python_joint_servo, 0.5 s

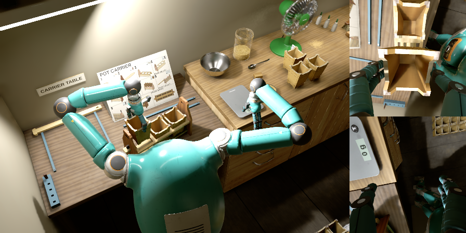R joints 109 140 -75 130 114 -92 -169, 263 -464 157, -1 0 -100, -100 -9 1, 126, tips 0 -76 146, 12 74 147, -12 74 147. L joints 139 66 -66 125 130 -97 118, 311 103 254, -1 1 -100, -92 -39 1, 83, tips 0 51 145, 12 -49 146, -12 -49 146. Torso joints 389. Base. Camera -712 158 1443, 64 -15 -75, -25 -97 -2
right.servo_j([1.909, 2.446, -1.317, 2.272, 1.986, -1.609, -2.948])
right.gripper.move(0.126)
right.move_thumb(0.000, -0.076, 0.146)
right.move_index(0.012, 0.074, 0.147)
right.move_middle(-0.012, 0.074, 0.147)
left.servo_j([2.430, 1.160, -1.155, 2.190, 2.264, -1.695, 2.060])
left.gripper.move(0.083)
left.move_thumb(0.000, 0.051, 0.145)
left.move_index(0.012, -0.049, 0.146)
left.move_middle(-0.012, -0.049, 0.146)
torso.move(0.389)
base.move(0.000, 0.000, 0.000)

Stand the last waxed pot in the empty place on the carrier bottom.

right.move_middle(-0.012, 0.073, 0.147)
left.servo_j([2.340, 1.150, -1.192, 2.306, 2.149, -1.590, 2.107])
left.gripper.move(0.069)
left.move_thumb(0.000, 0.033, 0.144)
left.move_index(0.012, -0.035, 0.146)
left.move_middle(-0.012, -0.036, 0.146)
